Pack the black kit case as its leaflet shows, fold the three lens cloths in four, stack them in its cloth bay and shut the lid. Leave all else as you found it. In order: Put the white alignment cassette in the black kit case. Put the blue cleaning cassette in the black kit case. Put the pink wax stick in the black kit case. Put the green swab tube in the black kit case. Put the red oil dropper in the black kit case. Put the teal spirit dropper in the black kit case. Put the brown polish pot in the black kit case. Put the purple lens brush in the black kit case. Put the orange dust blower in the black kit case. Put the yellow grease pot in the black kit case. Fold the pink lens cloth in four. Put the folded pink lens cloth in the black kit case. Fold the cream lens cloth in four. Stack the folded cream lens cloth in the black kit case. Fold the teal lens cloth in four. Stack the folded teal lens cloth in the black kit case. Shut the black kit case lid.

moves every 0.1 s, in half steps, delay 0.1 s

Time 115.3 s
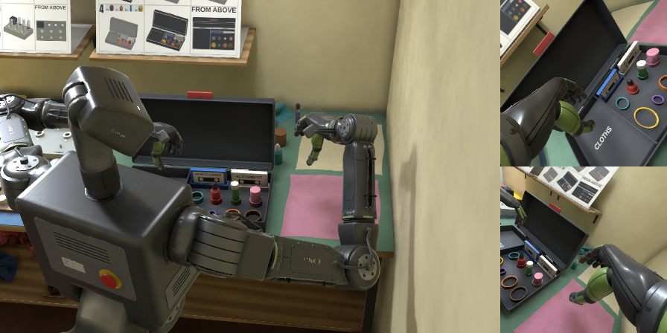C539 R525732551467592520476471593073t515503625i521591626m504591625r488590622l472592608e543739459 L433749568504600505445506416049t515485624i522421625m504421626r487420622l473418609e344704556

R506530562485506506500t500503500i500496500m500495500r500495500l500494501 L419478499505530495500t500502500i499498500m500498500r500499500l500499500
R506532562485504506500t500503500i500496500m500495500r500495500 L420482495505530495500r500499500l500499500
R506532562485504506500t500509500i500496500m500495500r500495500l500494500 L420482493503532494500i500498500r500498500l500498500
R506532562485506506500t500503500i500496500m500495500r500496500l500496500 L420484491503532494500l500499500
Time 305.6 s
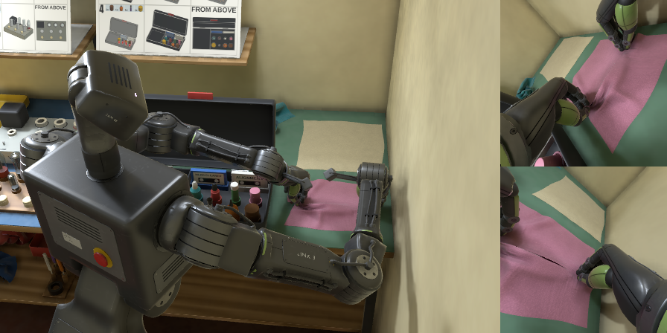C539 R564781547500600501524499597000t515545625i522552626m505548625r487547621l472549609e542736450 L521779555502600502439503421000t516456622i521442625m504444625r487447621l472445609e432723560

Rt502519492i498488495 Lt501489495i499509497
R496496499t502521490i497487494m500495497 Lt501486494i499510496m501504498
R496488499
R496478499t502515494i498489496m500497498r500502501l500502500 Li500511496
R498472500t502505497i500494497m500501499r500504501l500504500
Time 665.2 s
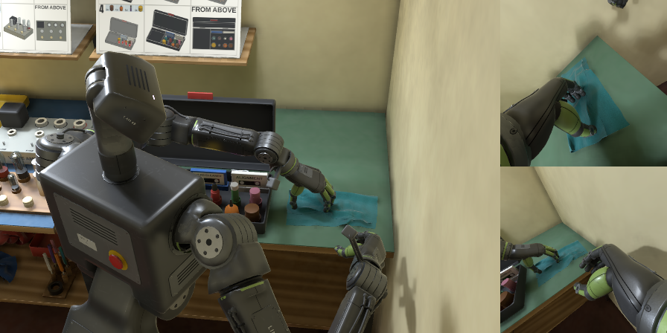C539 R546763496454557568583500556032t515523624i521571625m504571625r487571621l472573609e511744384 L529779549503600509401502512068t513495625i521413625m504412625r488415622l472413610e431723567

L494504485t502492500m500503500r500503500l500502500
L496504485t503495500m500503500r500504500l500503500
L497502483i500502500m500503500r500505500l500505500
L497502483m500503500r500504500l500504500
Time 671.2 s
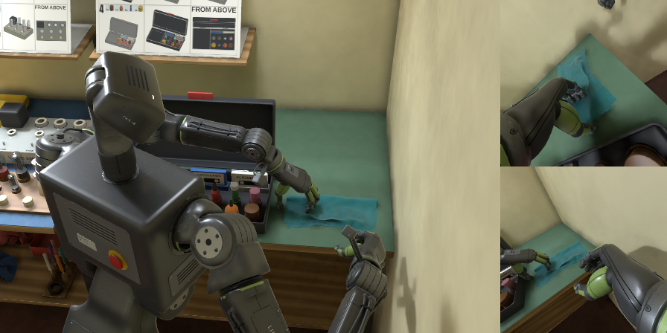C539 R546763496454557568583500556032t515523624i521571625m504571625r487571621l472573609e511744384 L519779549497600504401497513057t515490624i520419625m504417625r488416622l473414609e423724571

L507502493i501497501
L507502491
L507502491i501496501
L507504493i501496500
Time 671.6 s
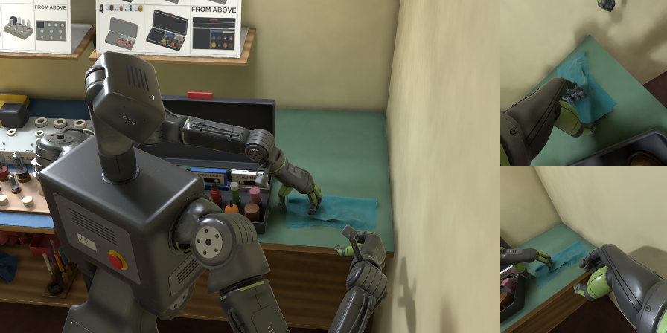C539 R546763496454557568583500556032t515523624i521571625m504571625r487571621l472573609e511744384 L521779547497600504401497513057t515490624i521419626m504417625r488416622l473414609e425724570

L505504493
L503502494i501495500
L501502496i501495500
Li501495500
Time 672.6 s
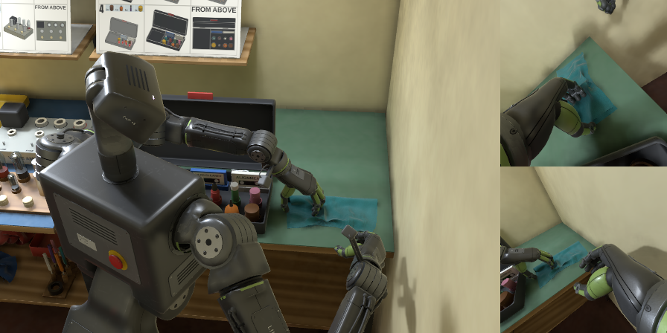C539 R546763496454557568583500556032t515523624i521571625m504571625r487571621l472573609e511744384 L523779546498600503401498513059t515490624i521416625m504417625r488416622l473414609e427724569

L496502501495500495500i500498500
L498502500497500495500
Lt500498500i500501500m500501500r500502500l500501500
Lt500496500r500505500l500504500
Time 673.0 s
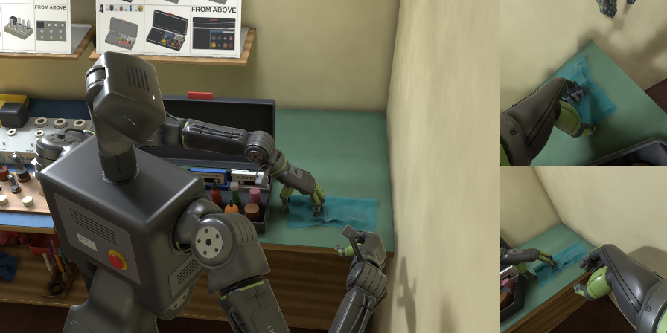C539 R546763496454557568583500556032t515523624i521571625m504571625r487571621l472573609e511744384 L523779546502600500401502513060t515490624i522414625m504417625r488416622l473415609e425726569

Lt501491500i499504500m500502500
L500502500t501487499i499506500m500503500l500503500
L502502500t501486499i499506500
L502502500t501487499i500505500m500504500r500502500l500502500
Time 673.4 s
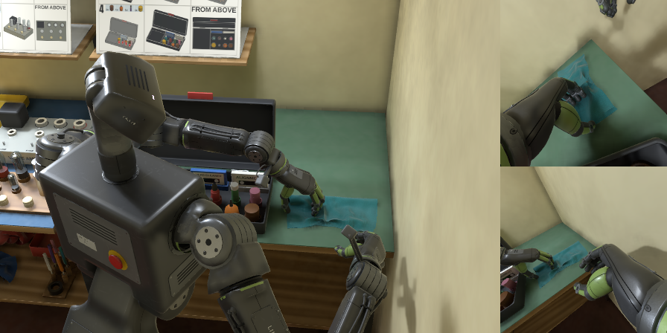C539 R546763496454557568583500556032t515523624i521571625m504571625r487571621l472573609e511744384 L523779546502600500401501513051t515485624i521418625m504419625r488421622l473419609e425726569

L502500500t500491499i500506500m500505500r500504500l500504500
L502500500m500505500r500506500l500505500
L500502500i500505500m500504500r500506500l500505500
L500502500t500500501i500503500r500503500
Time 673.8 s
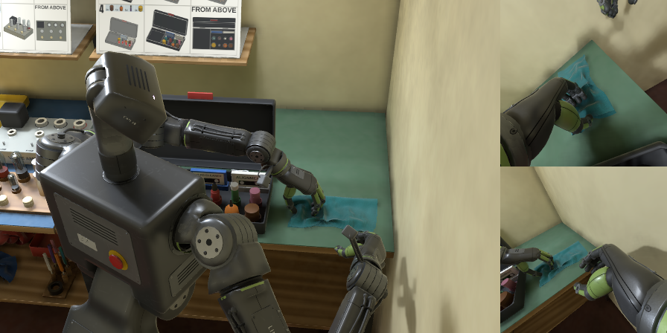C539 R546763496454557568583500556032t515523624i521571625m504571625r487571621l472573609e511744384 L524779546502600500401502513035t516474623i521423625m504424625r488425622l473423609e425726569

L500502500t500504501r500500499l500501500
L500502500t500507501i500501500r500498500l500498500
L500502500500500500500t500506501i500502500m500501500r500499500l500499500
L500502500t499506501
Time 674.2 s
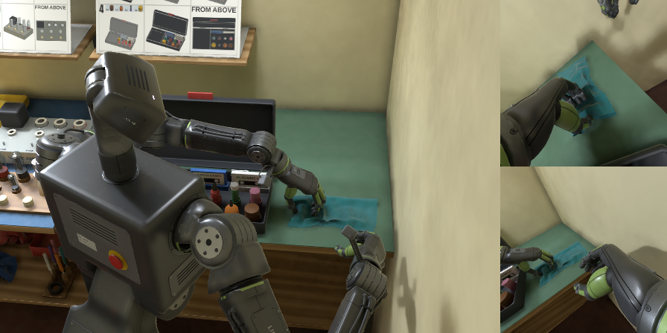C539 R546763496454557568583500556032t515523624i521571625m504571625r487571621l472573609e511744384 L525779546502600500401502513035t516476624i521426625m504426625r488426622l473424609e426726568

L500502500t499503501i500503500m500502500r500502500l500502500
Lt500499500i500502500m499500500r500505500l500506500
L500502500t500493499i500503499m500501500r500505500
Lt500490498i500504499m500502500r500504500
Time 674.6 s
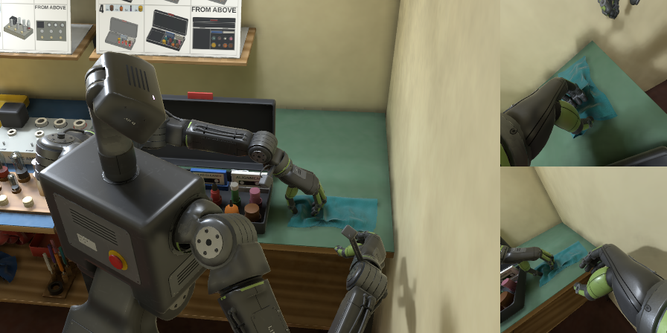C539 R546763496454557568583500556032t515523624i521571625m504571625r487571621l472573609e511744384 L525779546502600500401502513035t515478624i521428625m504427625r488429622l473428609e427726568

Lt500491499
Lt500495499r500502500l500501500
Lt500500501r500502500l500502500
Lt500502501r500502500l500503500
Lt500501500m500501500r500502500
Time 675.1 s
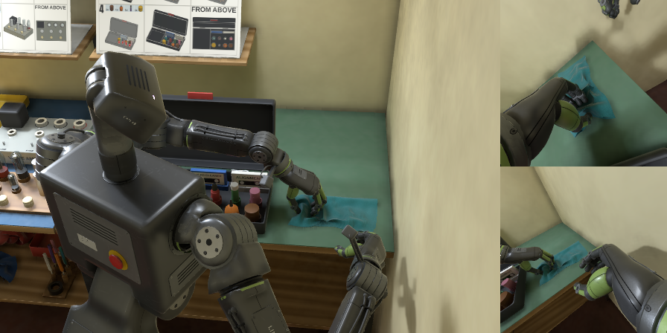C539 R546763496454557568583500556032t515523624i521571625m504571625r487571621l472573609e511744384 L525779546502600500401502513024t515470623i521432624m504429625r488433622l472430609e427726568

Lt500501500l500502500
L498502500
L500502500t500496499i500503500m500502500
Lt500493499i500504500m500503500
L500502500
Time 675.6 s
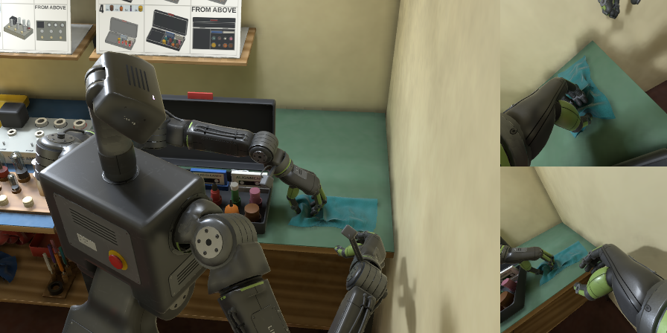C539 R546763496454557568583500556032t515523624i521571625m504571625r487571621l472573609e511744384 L526779546502600500401502513023t515470623i521433624m504431625r488435622l472433609e427726568

L500500500500500498500t501495499i500504500m500503500r500502500l500501500
L500500500t500496499i500504499r500503500l500502500
L500502500m500503500l500503500
Lt500497500i500503500r500502500
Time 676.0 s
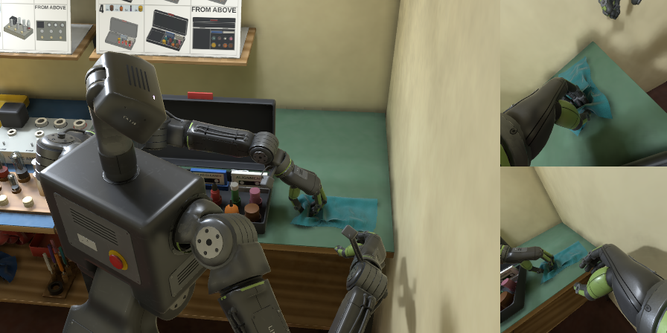C539 R546763496454557568583500556032t515523624i521571625m504571625r487571621l472573609e511744384 L526779546503600500401503514012t516462622i521437624m504434624r488437622l472435609e427726568

L500500500i500502500l500502500
Li500502500m500502500r500502500
L500502500t500498500i500503500m500502500r500502500l500502500
L500502498t500497499m500502500r500502500l500502500
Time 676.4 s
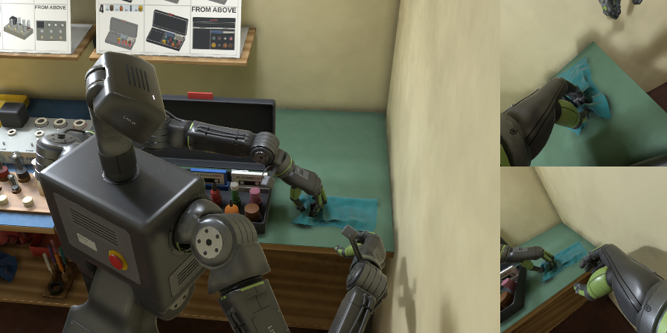C539 R546763496454557568583500556032t515523624i521571625m504571625r487571621l472573609e511744384 L527779546503600500401503513007t516461622i521440624m504436624r488439622l472437609e428726567

Lm500502500r500502500l500502500
L498502500t500497499i500502499m500502500r500502500l500502500
Lt500499500i500502500
Li500501500
Lr500501500l500501500
Lr500502500l500501500
L496500499t500495499i500503499m500502500
L498500500t501492498i500505499l500501500
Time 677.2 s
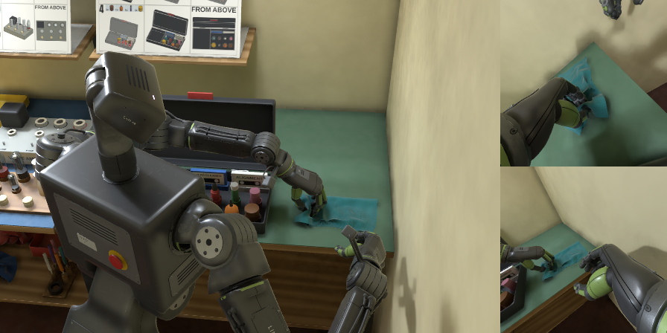C539 R546763496454557568583500556032t515523624i521571625m504571625r487571621l472573609e511744384 L527779546503600500401503513003t516459622i521442624m504439624r488443622l472441609e428727567

Lt501488496i500507498m500504499
L498500500500500498500t501488495i500508498m500504499r500501500l500501500
Lt501487494i500509497m500505498l500502500
Lm500504499r500502500
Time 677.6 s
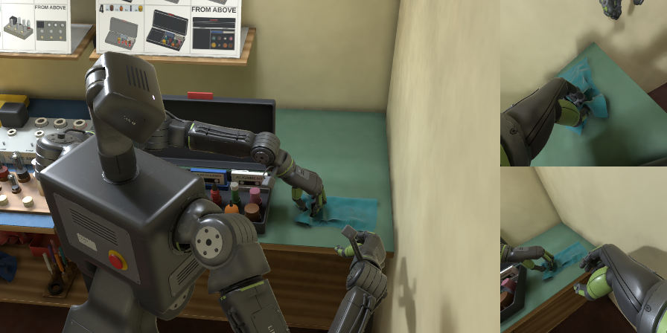C539 R546763496454557568583500556032t515523624i521571625m504571625r487571621l472573609e511744384 L527779546504600500401504513000t516457622i521443624m504441624r488444622l472442609e428727567

L500500500i499509497
Lt501487495
Lm500504499
L498500500l500501500
Lt501486494i500510496
Lm501504498r500501500
hold
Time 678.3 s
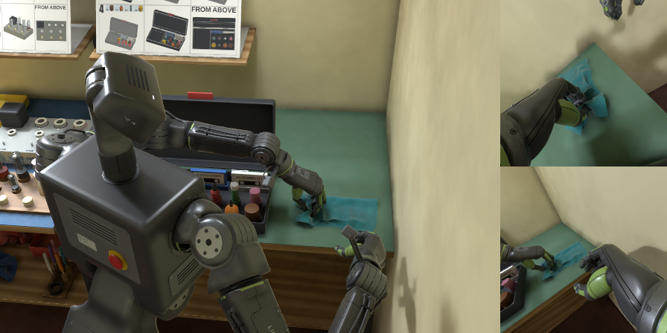C539 R546763496454557568583500556032t515523624i521571625m504571625r487571621l472573609e511744384 L528779546504600500401504513000t516457622i522443625m504442625r488446622l472444609e428727567

Li499510497
Lt501486494
hold
Lm500505498l500501500
L498500500i499510496
L498498500t501485494
L498494500
L498490500498502500500
L500486500
L500482500i500511496
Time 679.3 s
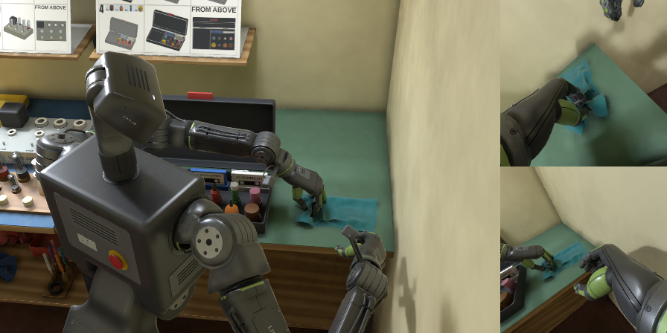C539 R546763496454557568583500556032t515523624i521571625m504571625r487571621l472573609e511744384 L528779545504600500401504514000t516457622i521442625m505443625r488447622l472445609e428726567

L500480500
L500480500500500502500
L502478500r500501500
L502478498500500502500
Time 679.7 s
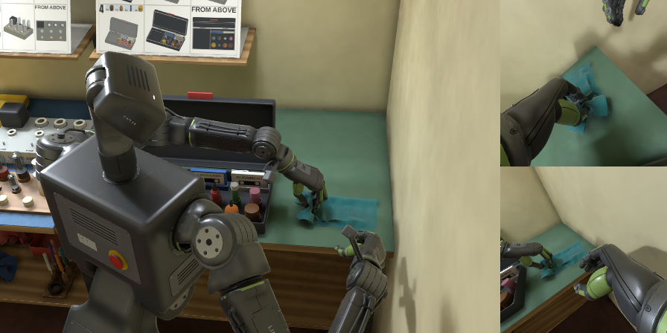C539 R546763496454557568583500556032t515523624i521571625m504571625r487571621l472573609e511744384 L528775546503600499401504514000t516457622i522442625m505443625r488447622l472445609e429725567

L502478500
L504476501500500502500
L504474499
L504476499502500502500
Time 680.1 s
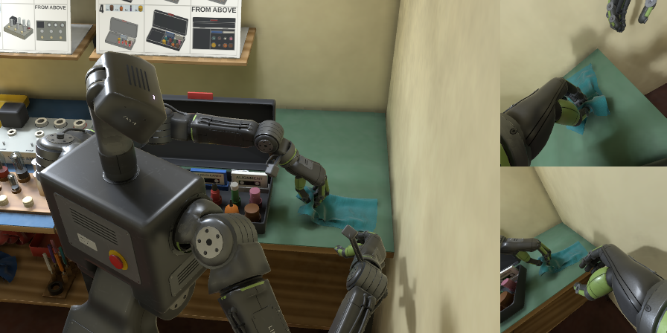C539 R546763496454557568583500556032t515523624i521571625m504571625r487571621l472573609e511744384 L529771546502600499401502514000t516457622i522442625m505443625r488448622l472445609e431722567

L502478498
L502480500
L500486500500500502500
L498490500
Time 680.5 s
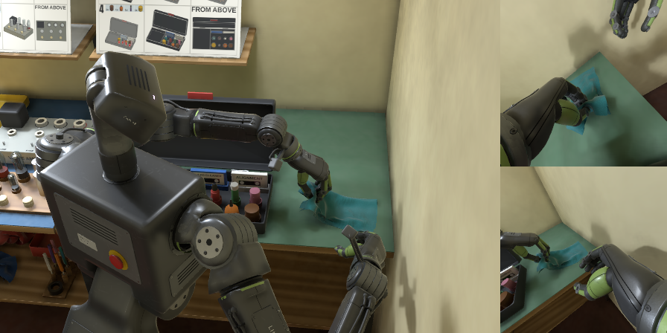C539 R546763496454557568583500556032t515523624i521571625m504571625r487571621l472573609e511744384 L531766545501600500401501514000t516457622i522442625m505443625r488448622l472445609e432720567

hold
hold
L498498500
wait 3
L500494500
L502488498
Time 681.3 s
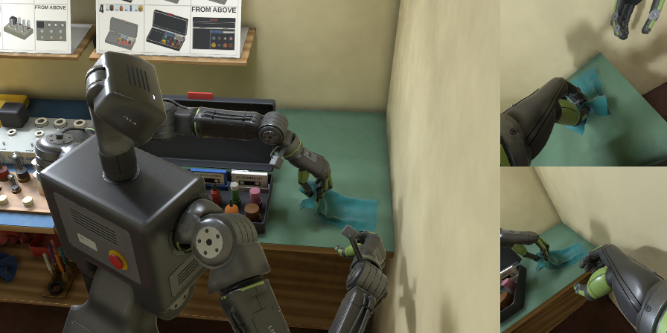C539 R546763496454557568583500556032t515523624i521571625m504571625r487571621l472573609e511744384 L531765545500600500401500514000t516457622i522442625m505443625r488448622l472445609e433719567

L504480499
L508474499
L512466498
L513462496
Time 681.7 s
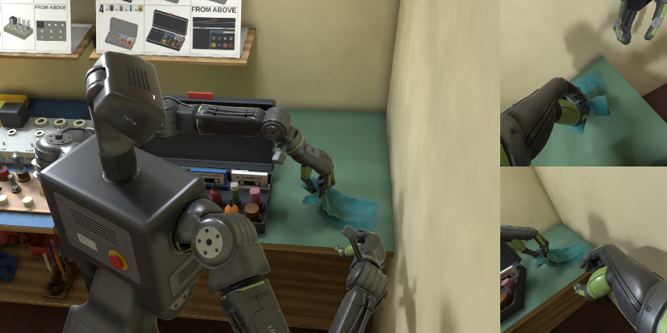C539 R546763496454557568583500556032t515523624i521571625m504571625r487571621l472573609e511744384 L533761545500600500401500514000t516457622i522442625m505443625r488448622l472445609e434717566

L513462496500498498500
L514462498
L514462500
L512460498e522470491
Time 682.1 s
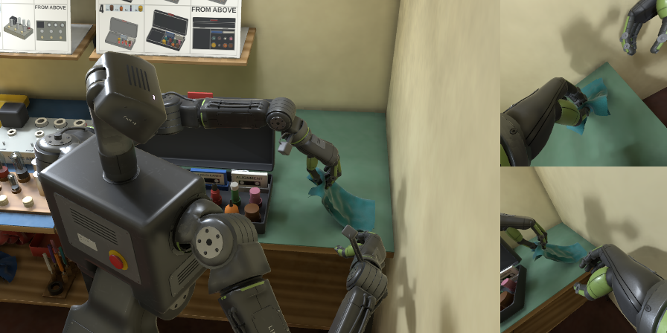C539 R546763496454557568583500556032t515523624i521571625m504571625r487571621l472573609e511744384 L536754545500600500401500513000t516457622i522442625m505443625r488448622l472445609e438713565

L512460498e519462493
L512460498e515452494
L512460498e515452492
L510460500e513454492
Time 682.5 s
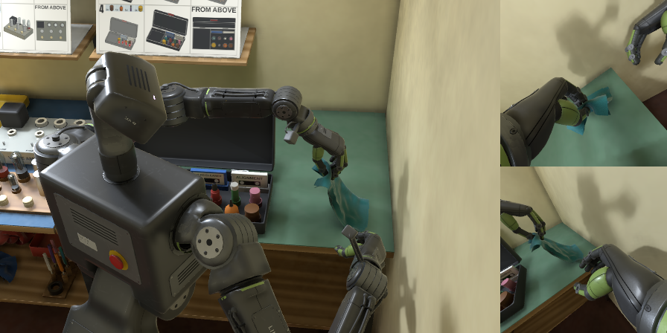C539 R546763496454557568583500556032t515523624i521571625m504571625r487571621l472573609e511744384 L540745544501600500401501513000t516457622i522442625m505443625r488448622l472445609e441705564

Re500502502 L508462499e511456492
L504462499e509456491
Re504494499 L500460500
L496462501
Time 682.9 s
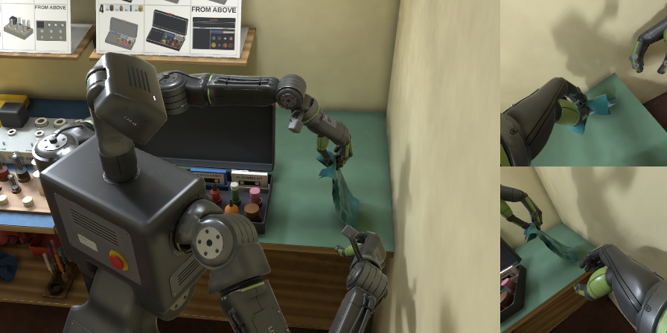C539 R546763496454557568583500556032t515523624i521571625m504571625r487571621l472573609e511744384 L542738544501600500401501513000t516457622i522442625m505443625r488448622l472445609e443696562

L494464499
L494472501
L494478499
L494486499
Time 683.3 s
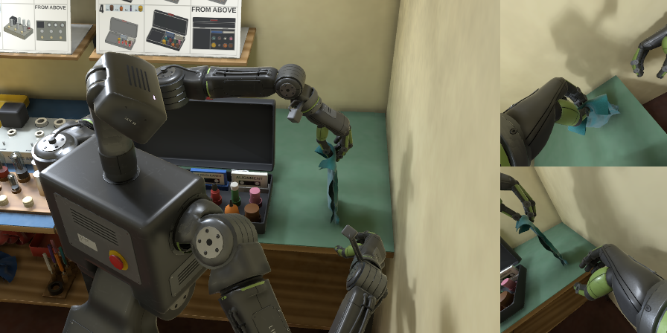C539 R546763496454557568583500556032t515523624i521571625m504571625r487571621l472573609e511743383 L541731544501600500401501513000t516457622i522442625m505443625r488448622l472445609e443691562

L496492499
hold
hold
hold
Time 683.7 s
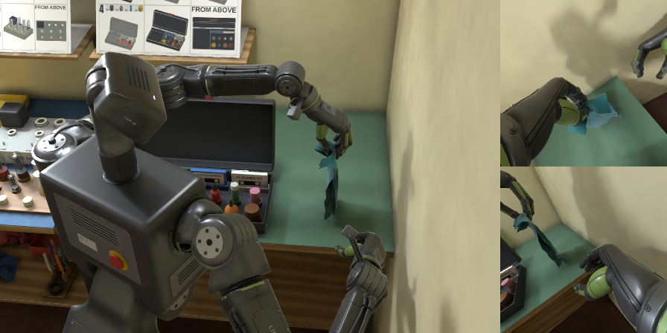C539 R546763496454557568583500556032t515523624i521571625m504571625r487571621l472573609e511743383 L541730544501600500401501513000t516457622i522442625m505443625r488448622l472445609e443691562

hold
hold
hold
hold
